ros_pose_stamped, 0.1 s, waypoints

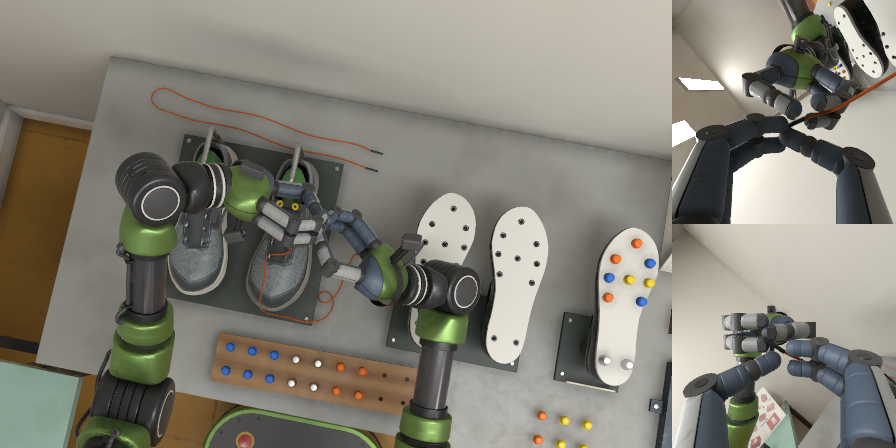R 615 2 420, 41 88 25, 71 -13 -70, 5, tips 0 -11 130, 12 11 130, -12 10 130. L 618 -14 447, -17 -98 -9, 68 -5 -73, 0, tips 0 4 128, 12 -5 131, -12 -4 130. Base. Camera 489 -66 1452, 13 4 -99, 19 -98 -1
right_pose: {position: {x: 0.6154, y: 0.0020, z: 0.4196}, orientation: {x: -0.605, y: -0.102, z: -0.448, w: 0.650}}
right_gripper: {position: 0.0047}
right_thumb: {thumb_x: 0.0000, thumb_y: -0.0115, thumb_z: 0.1297}
right_index: {index_x: 0.0115, index_y: 0.0106, index_z: 0.1304}
right_middle: {middle_x: -0.0115, middle_y: 0.0100, middle_z: 0.1304}
left_pose: {position: {x: 0.6181, y: -0.0138, z: 0.4467}, orientation: {x: 0.327, y: 0.662, z: -0.648, w: 0.188}}
left_gripper: {position: 0.0000}
left_thumb: {thumb_x: 0.0000, thumb_y: 0.0043, thumb_z: 0.1284}
left_index: {index_x: 0.0115, index_y: -0.0048, index_z: 0.1309}
left_middle: {middle_x: -0.0115, middle_y: -0.0044, middle_z: 0.1302}
base: {forward: 0.0000, left: 0.0000, turn_left: 0.000}

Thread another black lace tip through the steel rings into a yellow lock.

right_pose: {position: {x: 0.6154, y: 0.0019, z: 0.4193}, orientation: {x: -0.606, y: -0.102, z: -0.448, w: 0.650}}
right_gripper: {position: 0.0054}
right_thumb: {thumb_x: 0.0000, thumb_y: -0.0111, thumb_z: 0.1296}
right_index: {index_x: 0.0115, index_y: 0.0103, index_z: 0.1307}
right_middle: {middle_x: -0.0115, middle_y: 0.0102, middle_z: 0.1303}
left_pose: {position: {x: 0.6176, y: -0.0129, z: 0.4459}, orientation: {x: 0.324, y: 0.664, z: -0.646, w: 0.194}}
left_thumb: {thumb_x: 0.0000, thumb_y: 0.0032, thumb_z: 0.1278}
left_index: {index_x: 0.0115, index_y: -0.0019, index_z: 0.1296}
left_middle: {middle_x: -0.0115, middle_y: -0.0026, middle_z: 0.1293}
base: {forward: -0.0005, left: 0.0002, turn_left: 0.000}
